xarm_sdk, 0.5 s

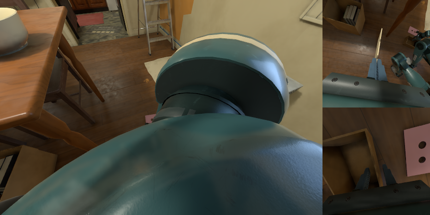R 253 -352 85, 5 5 -100, 62 -78 -1, 36. L 305 355 727, 31 -26 -92, -65 -76 0, 2. Base. Head -62 55. Camera 63 -64 940, 27 -51 -82, -88 -47 0
right.set_servo_cartesian([253.1, -352.3, 84.6, -179.7, -4.1, 38.4])
right.set_gripper_position(279)
left.set_servo_cartesian([305.0, 355.3, 727.2, -179.8, -23.8, -40.5])
left.set_gripper_position(13)
base.move(0.0, 0.0, 0.0)
head.move(-62.0, 54.9)

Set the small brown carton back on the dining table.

right.set_servo_cartesian([254.5, -352.7, 76.1, -179.8, -4.1, 38.3])
right.set_gripper_position(1)
left.set_servo_cartesian([305.1, 355.5, 727.1, -179.9, -23.8, -40.5])
left.set_gripper_position(2)
base.move(-0.2, 0.2, 0.0)
